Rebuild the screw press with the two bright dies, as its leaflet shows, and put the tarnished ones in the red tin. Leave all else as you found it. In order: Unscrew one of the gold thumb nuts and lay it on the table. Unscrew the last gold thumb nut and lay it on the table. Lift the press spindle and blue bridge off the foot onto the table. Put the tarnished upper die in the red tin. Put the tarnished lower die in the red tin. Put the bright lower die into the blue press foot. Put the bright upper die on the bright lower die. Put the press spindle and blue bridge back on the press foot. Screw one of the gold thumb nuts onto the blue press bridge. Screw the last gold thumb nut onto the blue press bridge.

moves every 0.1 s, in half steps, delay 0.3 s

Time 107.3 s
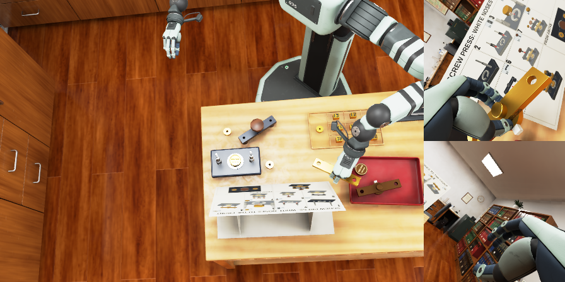C570 R423858462492567426479426436038t512514604i520565605m505565605r492534556e448805565 L560857345500600500546500589024t512480605i521444606m505443605r491465547e632798394

L399496532499486502500
L400500531500484503500
L401502529502482501500
L401506526500482500500e364496509
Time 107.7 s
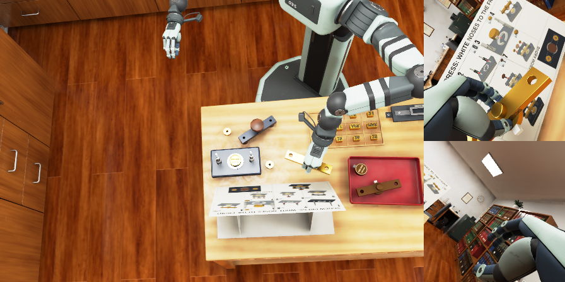C570 R423858462492567426479426436038t512514604i520565605m505565605r492534556e448805565 L538856353500600500538500593024t512480605i521444606m505443605r491465547e608782387

L402508525499480502500
L402512525502478501500
L402514525500478500500
L404520526500478500500
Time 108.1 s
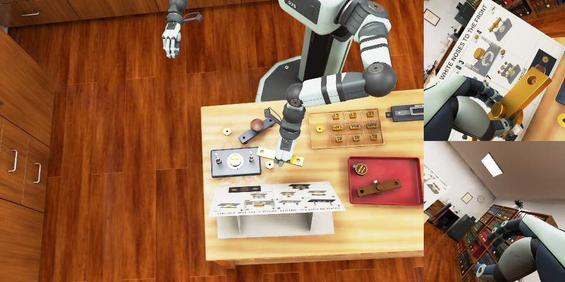C570 R423858463492567426479426436038t512514604i520565605m505565605r492534556e448805565 L515858358500600500525500597024t512480605i521444606m505443605r491465547e579777387

L409522525500478500500e381538564
L422520525499480502500e396540567
L440516520499484502500e419538562
L463510513499488502500e446528550
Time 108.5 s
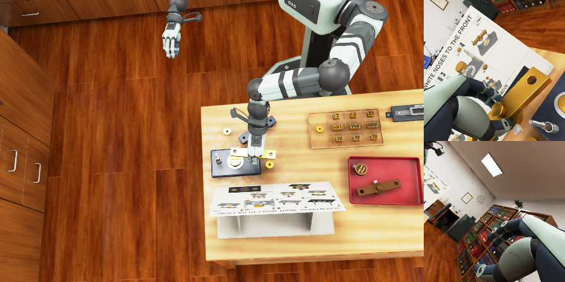C570 R423858463492567426479426436038t512514604i520565605m505565605r492534556e448805566 L493863363500600500509500600024t512480605i521444606m505443605r491465547e551781395

Le474512525
L503494500
hold
hold
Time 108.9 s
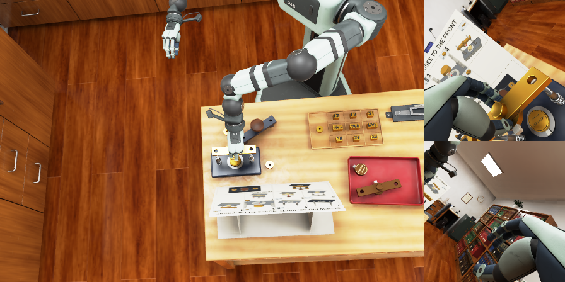C570 R422858463493567426479426436038t512514604i520565605m505565605r492534556e448805566 L478867368500600500496500600024t512480605i521444606m505443605r491465547e533789408

hold
hold
L506494502
hold
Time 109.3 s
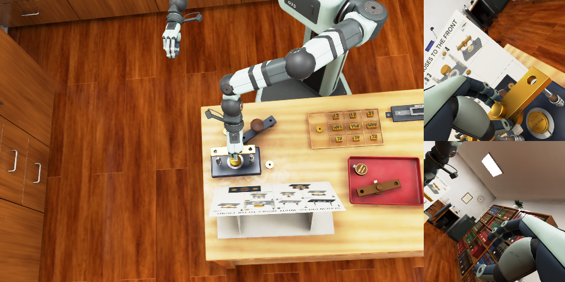C570 R423858462492567426479426436038t512514604i520565605m505565605r492534556e448805566 L478867367500600500496500600024t512480605i521444606m505443605r491465547e533789409

L507494500
hold
hold
L504502498502498501500
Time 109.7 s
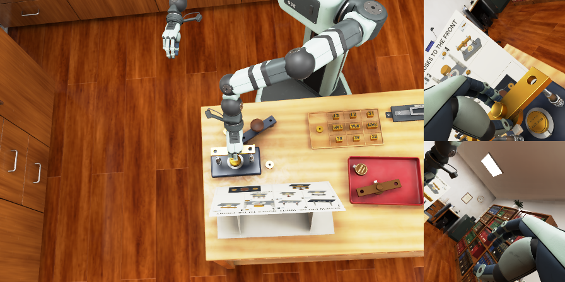C570 R423858463492567426479426436038t512514604i520565605m505565605r492534556e448805566 L478867368500600500496500600024t512480605i521444606m505443605r491465547e533789409

L505510496502496504500
L505518496500496503500
L504520498
L504528501
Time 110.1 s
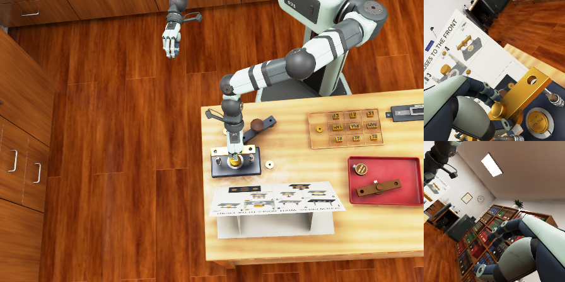C570 R423858463492567426479426436038t512514604i520565605m505565605r492534556e448805565 L478868367499600500495500600024t512480605i521444606m505443605r491465547e533789409

L504534501
L504534501
L504530501i497517494m500514495r500499499
L504516501
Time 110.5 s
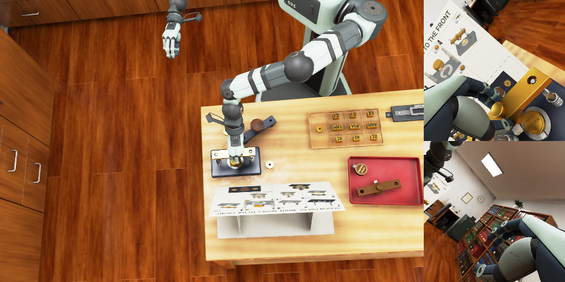C570 R423858463492567426479426436038t512514604i520565605m505565605r492534556e448805565 L478874367498600500493500600024t512480605i521444606m505443605r491465547e532793408

L504500501
hold
hold
hold
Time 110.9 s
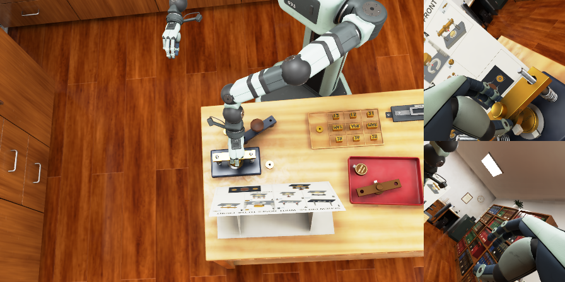C570 R423858463492567426479426436038t512514604i520565605m505565605r492534556e448805566 L478882367498600500493500600024t512480605i520443606m506443606r491464547e531798409

hold
L506494499
hold
hold
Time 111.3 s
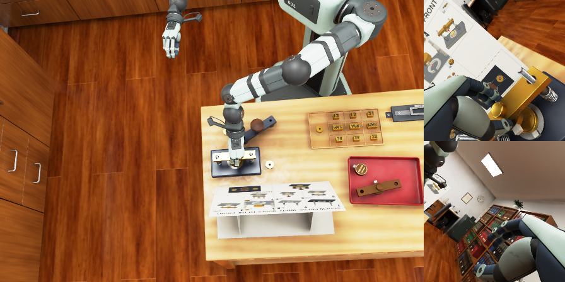C570 R423858463492567426479426436038t512514604i520565605m505565605r492534556e448805566 L478881367498600500493500600024t512480605i520443606m506443606r491464546e531798409

hold
L506496502
L505498504499500502500
L502500504499502502500
L502502504499504502500
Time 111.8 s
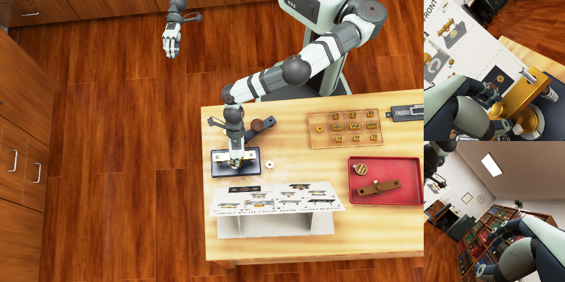C570 R423858463492567426479426436038t512514604i520565605m505565605r492534556e448805566 L478881367498600500493500600024t512480605i520443606m506443606r491464546e531798408

L503500502
L506498499500496500500
L506498499
L506498502500502500500
